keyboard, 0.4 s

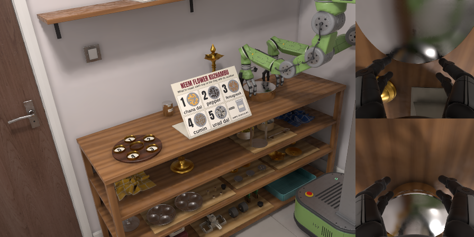R 543 822 2057, 0 100 0, 52 0 -86, 100, tips 18 -58 147, 18 58 146, -18 57 147, -18 -58 146. L 349 821 1939, 0 100 1, 52 1 -85, 100, tips 18 58 147, 18 -57 146, -18 -58 147, -18 58 147. Base. Camera 883, -4 45 89, 100 9 0

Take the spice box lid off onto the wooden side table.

R> a5 r2 s3 L> d6 r2 w3
